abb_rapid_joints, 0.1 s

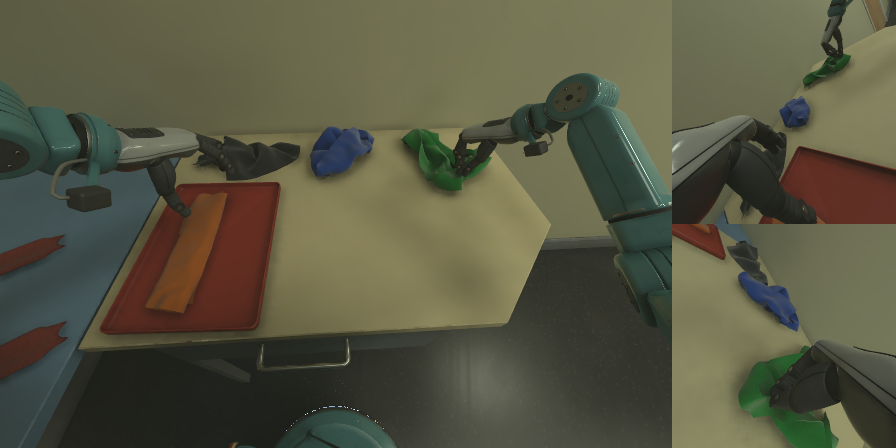R joints 69 37 -28 74 66 -79 -26, 661 -296 855, 2 2 -100, 77 64 3, 0, tips 14 39 126, 21 49 125, 5 49 125. L joints 70 66 -42 132 68 -69 30, 502 216 944, 15 -9 -98, -85 50 -17, 84, tips 15 3 124, 21 -96 125, 4 -97 125. Torso joints 181. Base. Head 0 52. Camera 201 0 1226, 62 0 -78, 0 -100 0
T_ROB_R: MoveAbsJ [68.6,36.9,-27.6,73.6,66.2,-79.4,-26.2], vmax, fine, tool0;
T_ROB_R: g_MoveTo 0.0;
T_ROB_R: Set_thumb [14.1,39.4,125.7];
T_ROB_R: Set_index [21.0,48.5,125.1];
T_ROB_R: Set_middle [4.7,48.9,124.8];
T_ROB_L: MoveAbsJ [70.3,66.2,-41.7,131.5,68.2,-69.5,29.5], vmax, fine, tool0;
T_ROB_L: g_MoveTo 84.1;
T_ROB_L: Set_thumb [14.7,2.6,124.1];
T_ROB_L: Set_index [20.8,-96.0,125.1];
T_ROB_L: Set_middle [3.9,-96.9,124.8];
Set_torso [180.8];
Set_base [0.0,0.0,0.0];
Set_head [0.0,51.5];

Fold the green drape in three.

T_ROB_R: MoveAbsJ [67.8,38.2,-26.0,79.2,67.2,-80.2,-22.7], vmax, fine, tool0;
T_ROB_R: Set_thumb [18.1,70.2,112.1];
T_ROB_R: Set_index [18.9,31.0,116.9];
T_ROB_R: Set_middle [5.2,41.5,120.5];
T_ROB_L: g_MoveTo 84.3;
T_ROB_L: Set_thumb [14.8,2.6,124.1];
T_ROB_L: Set_index [20.8,-96.7,125.1];
T_ROB_L: Set_middle [3.8,-96.7,124.8];
Set_base [0.1,-0.1,0.0];
